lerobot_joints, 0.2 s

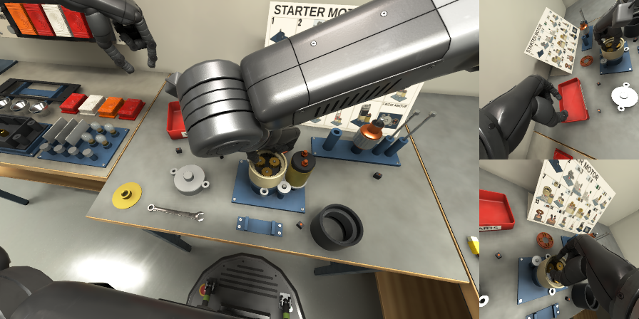R joints 128 3 -99 117 90 -101 141, 368 17 950, 2 -2 -100, 85 -52 3, 15, tips 16 26 125, 15 68 125, 6 44 70, -10 40 65, -21 39 57. L joints 128 68 -93 101 119 -77 -19, 459 279 1064, 0 0 -100, -57 82 0, 14, tips 15 -26 125, 15 -67 125, 6 -44 74, -10 -41 66, -22 -39 60. Torso joints 198. Base. Camera 138 16 1269, 53 11 -84, 17 -98 -2
{"right_j1.pos": 128.2, "right_j2.pos": 3.2, "right_j3.pos": -98.7, "right_j4.pos": 117.5, "right_j5.pos": 90.1, "right_j6.pos": -101.2, "right_j7.pos": 140.9, "right_grip.pos": 16, "right_thumb_x.pos": 15.8, "right_thumb_y.pos": 25.6, "right_thumb_z.pos": 124.9, "right_index_x.pos": 15.3, "right_index_y.pos": 68.0, "right_index_z.pos": 125.3, "right_middle_x.pos": 6.4, "right_middle_y.pos": 43.8, "right_middle_z.pos": 70.2, "right_ring_x.pos": -9.7, "right_ring_y.pos": 39.6, "right_ring_z.pos": 64.5, "right_little_x.pos": -21.2, "right_little_y.pos": 38.7, "right_little_z.pos": 57.3, "left_j1.pos": 128.3, "left_j2.pos": 67.9, "left_j3.pos": -93.1, "left_j4.pos": 100.9, "left_j5.pos": 118.5, "left_j6.pos": -76.7, "left_j7.pos": -18.7, "left_grip.pos": 15, "left_thumb_x.pos": 14.8, "left_thumb_y.pos": -26.1, "left_thumb_z.pos": 124.6, "left_index_x.pos": 15.2, "left_index_y.pos": -67.4, "left_index_z.pos": 125.3, "left_middle_x.pos": 6.2, "left_middle_y.pos": -43.5, "left_middle_z.pos": 74.0, "left_ring_x.pos": -10.1, "left_ring_y.pos": -40.6, "left_ring_z.pos": 66.1, "left_little_x.pos": -21.6, "left_little_y.pos": -39.3, "left_little_z.pos": 59.6, "t1.pos": 198.0, "forward.pos": 0.0, "left.pos": 0.0, "turn_left.pos": 0.0}

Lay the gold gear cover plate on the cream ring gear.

{"right_j1.pos": 128.2, "right_j2.pos": 3.1, "right_j3.pos": -98.8, "right_j4.pos": 117.5, "right_j5.pos": 90.1, "right_j6.pos": -101.1, "right_j7.pos": 140.9, "right_grip.pos": 16, "right_thumb_x.pos": 15.6, "right_thumb_y.pos": 25.0, "right_thumb_z.pos": 124.9, "right_index_x.pos": 14.4, "right_index_y.pos": 67.3, "right_index_z.pos": 125.8, "right_middle_x.pos": 6.5, "right_middle_y.pos": 44.1, "right_middle_z.pos": 71.5, "right_ring_x.pos": -9.8, "right_ring_y.pos": 39.8, "right_ring_z.pos": 65.1, "right_little_x.pos": -20.8, "right_little_y.pos": 38.8, "right_little_z.pos": 58.3, "left_j1.pos": 128.3, "left_j2.pos": 67.9, "left_j3.pos": -93.1, "left_j4.pos": 100.9, "left_j5.pos": 118.5, "left_j6.pos": -76.7, "left_j7.pos": -18.7, "left_grip.pos": 31, "left_thumb_x.pos": 14.8, "left_thumb_y.pos": -12.1, "left_thumb_z.pos": 126.1, "left_index_x.pos": 16.2, "left_index_y.pos": -82.1, "left_index_z.pos": 127.8, "left_middle_x.pos": 5.2, "left_middle_y.pos": -49.5, "left_middle_z.pos": 94.6, "left_ring_x.pos": -10.2, "left_ring_y.pos": -40.5, "left_ring_z.pos": 66.2, "left_little_x.pos": -21.4, "left_little_y.pos": -39.1, "left_little_z.pos": 60.0, "t1.pos": 197.9, "forward.pos": 0.0, "left.pos": 0.0, "turn_left.pos": 0.0}
